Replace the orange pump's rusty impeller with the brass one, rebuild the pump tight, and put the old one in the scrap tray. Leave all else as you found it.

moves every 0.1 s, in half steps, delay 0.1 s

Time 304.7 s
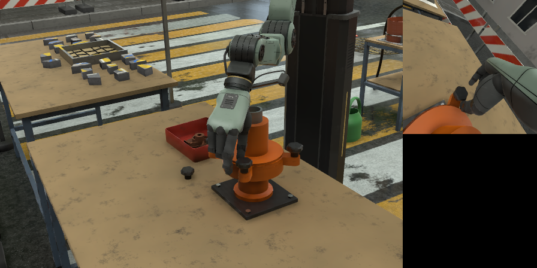C525 R515631486499600500455500411033t516519649i520590650m508552590r487548580e553585596

R558500455t506506500
R515500443t506510500
R475500437t502503500
R458498468t500501500
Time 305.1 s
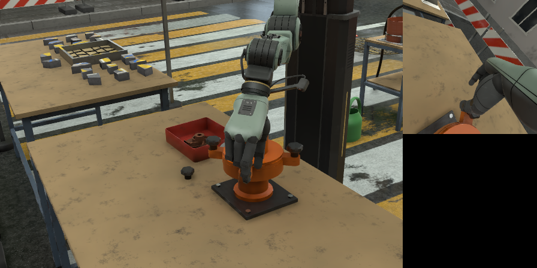C525 R522631476499600501455500411030t520522649i520590650m508552590r487548580e556580589

R452498512t499499500
R440500535
R428500538t496497500
R455506551t492492500
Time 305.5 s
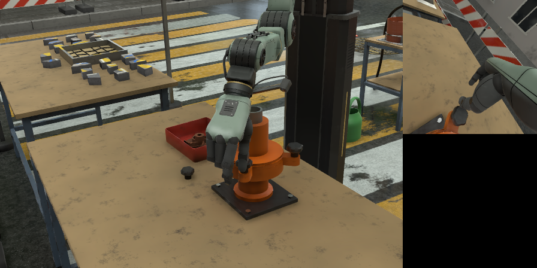C525 R509630478500600500455500411026t522526648i520590650m508552590r487548580e549576587

R502504563t495493500
R534500557t499498500
R547498518t501500500
R551500478
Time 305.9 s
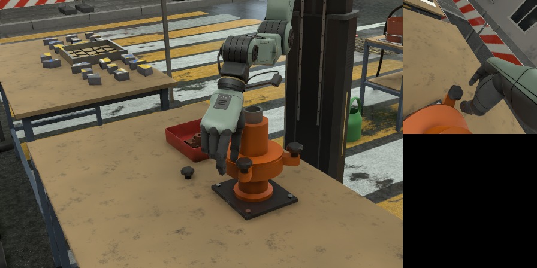C525 R511631488500600500455500411032t518520648i520590650m508552590r487548580e552584596

R561500461t501501500
R570502467
R541498493t511509501
R500498522t506507500
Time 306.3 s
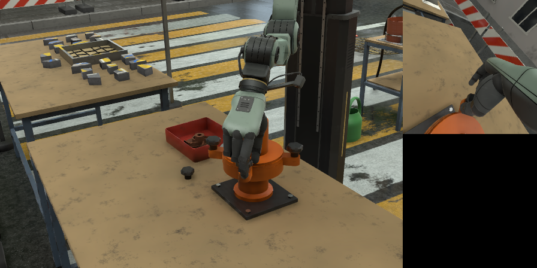C525 R524631483499600500456500410032t519520648i520590650m508552590r487548580e557584594

R476498535t501502500
R470498530501496498500t499500500
R481498515500476500500t498499500
R496500503500456500500
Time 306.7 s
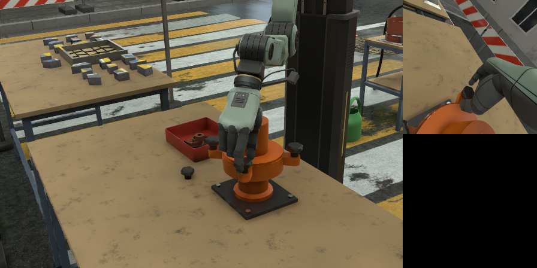C525 R519631489500600500463500407030t520522649i520590650m508552590r487548580e555587598

R501500498500444500500
R500500500500440500500
R497500501500452500500
R497498501499476497500
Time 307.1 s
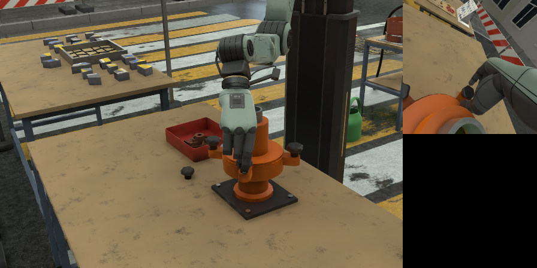C525 R519631488499600500502500400030t520522649i520590650m508552590r487548580e549584596

hold
hold
hold
R498500499502474501500
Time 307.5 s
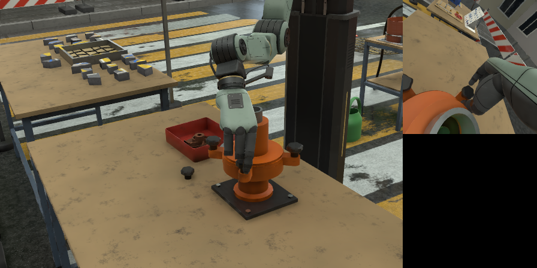C525 R519631488500600500505500400030t520522649i520590650m508552590r487548580e549584596

R498500499502446501500
R498500499500438500500
R500500500498438499500
R500498500500440500500
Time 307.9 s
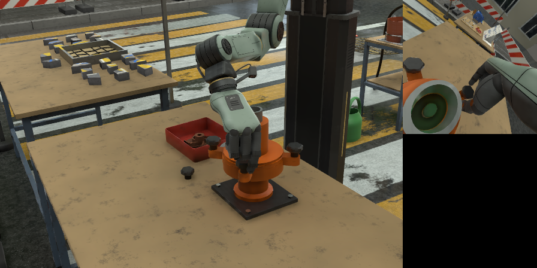C525 R519631488499600500547500412030t520522649i520590650m508552590r487548580e541575589

R500498500501448498500
R500500500501456498500
R499500502500464500500
R500498500500480500500
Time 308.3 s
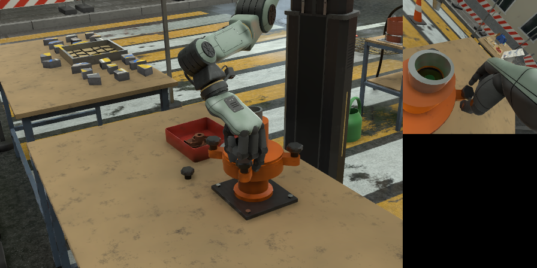C525 R519631488499600500574500433030t520522649i520590650m508552590r487548580e534560580

hold
hold
hold
Rt500502500i500499500
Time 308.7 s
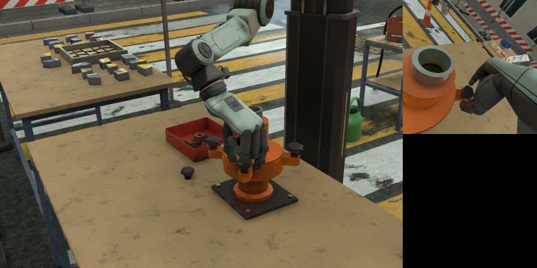C525 R519631488500600500576500435030t520522649i520590650m508552590r487548580e534558578

Rt500505500i500495500
Rt500509500i500492500
Rt500511500i501490500
Rt500503500i500497500
Rt501514496i502486496m500500497r500500497
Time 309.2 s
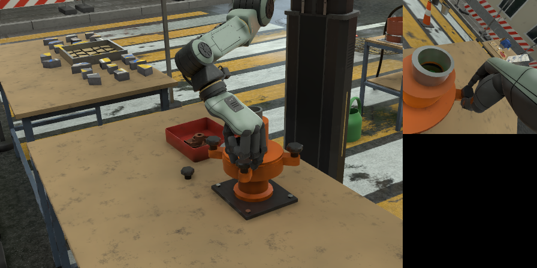C525 R519631488500600500576500435020t520528649i520584650m508552590r487548580e534559579

Rt502528491i504472491m500499496r500500496
Rt504536487i506465487
R500498500500502500500m500500496r500500496
R500498500500514500500t504538487i506464487m500500496
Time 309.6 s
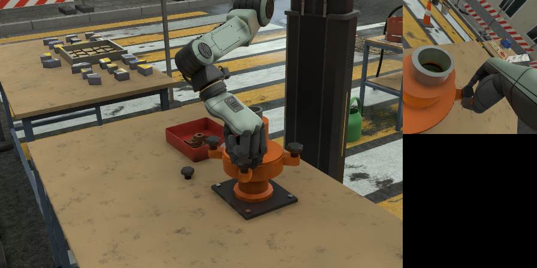C525 R519631488500600500576500435018t520530648i520582649m508551585r487548575e534559579

R500498500500526500500m500500496r500500497
R502498501500536500500i505464486m500500496r500501497
R502500501500544500500t505537486m500500496r500501497
R502498501499546502500
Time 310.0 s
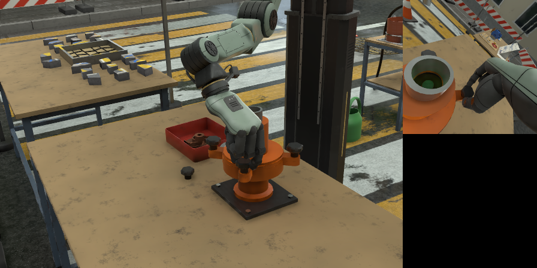C525 R519631488500600500560500420017t516530648i522582650m508552580r487549572e537568584

R498498499499546502500t511538486m500501497r500501497
R496498498500548500500
R496498498500544500500
R498498499499532502500t515538486m500502498r500502499
